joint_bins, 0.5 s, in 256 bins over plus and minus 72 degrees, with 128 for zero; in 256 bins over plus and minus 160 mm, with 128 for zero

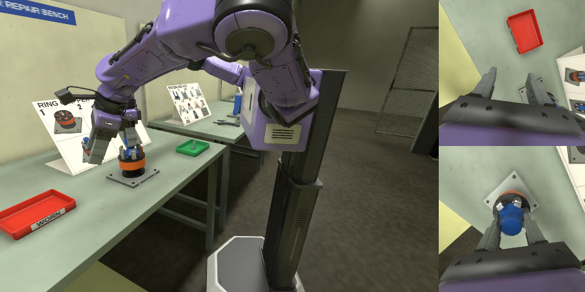R joints 114 -2 53 65 106 83 -6, 559 24 148, 0 0 -100, 55 -83 0, 47. L joints 140 49 38 111 77 65 66, 556 255 206, 41 1 -91, 47 -86 21, 60. Torso joints 737. Base. Camera 266 741 432, -5 -93 -38, -100 3 6

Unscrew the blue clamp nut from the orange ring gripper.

132 125 122 129 137 124 232 127 128 128 128 128 128 128 128 163 128 128 128 128
